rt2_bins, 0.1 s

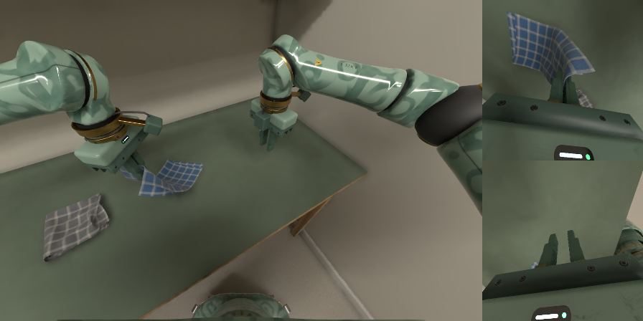R 531 -75 925, -1 1 -100, -78 -63 0, 20. L 414 234 945, -1 -1 -100, -99 17 1, 3. Base. Head 0 50. Camera 194 0 1252, 64 0 -77, 0 -100 0

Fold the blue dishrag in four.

0 128 128 128 128 128 128 209 128 128 128 128 128 128 253 128 128 128 128 128
